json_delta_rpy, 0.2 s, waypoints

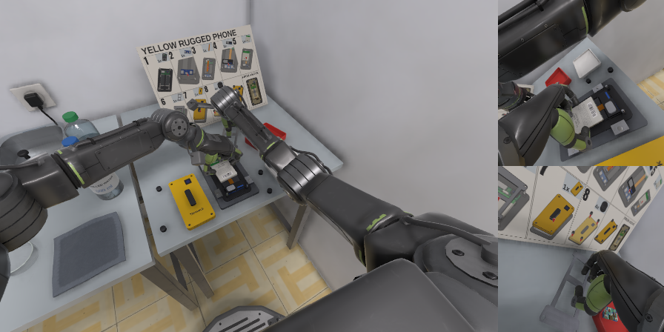R 693 -214 14, 0 -2 -100, 89 -46 1, 13, tips 17 28 107, 18 67 107, 6 44 74, -10 40 66, -21 39 59. L 507 -125 42, -1 1 -100, -14 99 1, 30, tips 16 -16 111, 16 -77 109, 7 -45 64, -10 -43 56, -22 -42 51. Base. Head -23 49. Camera 96 -32 536, 60 -26 -76, -39 -92 0

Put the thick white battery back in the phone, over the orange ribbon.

{"right": {"position": {"x": 0.0, "y": 0.2, "z": 0.3}, "rotation": {"roll": 0.0, "pitch": -0.1, "yaw": 0.1}, "thumb": {"thumb_x": -0.1, "thumb_y": 0.1, "thumb_z": -0.8}, "index": {"index_x": -0.1, "index_y": 0.1, "index_z": 0.0}, "middle": {"middle_x": -0.1, "middle_y": 0.0, "middle_z": 0.1}, "ring": {"ring_x": 0.0, "ring_y": 0.0, "ring_z": -0.5}, "little": {"little_x": 0.2, "little_y": 0.0, "little_z": 0.0}}, "left": {"position": {"x": -6.2, "y": -8.1, "z": -6.3}, "rotation": {"roll": -0.1, "pitch": 0.1, "yaw": -1.8}, "grip": 0.16, "thumb": {"thumb_x": 0.9, "thumb_y": -13.8, "thumb_z": -3.1}, "index": {"index_x": 1.5, "index_y": 12.0, "index_z": -3.4}, "middle": {"middle_x": 0.0, "middle_y": 0.0, "middle_z": -0.1}, "ring": {"ring_x": -0.1, "ring_y": -0.1, "ring_z": -0.3}, "little": {"little_x": 0.6, "little_y": 0.7, "little_z": 0.8}}, "base": {"forward": -0.1, "left": 0.0, "turn_left": 0.0}}
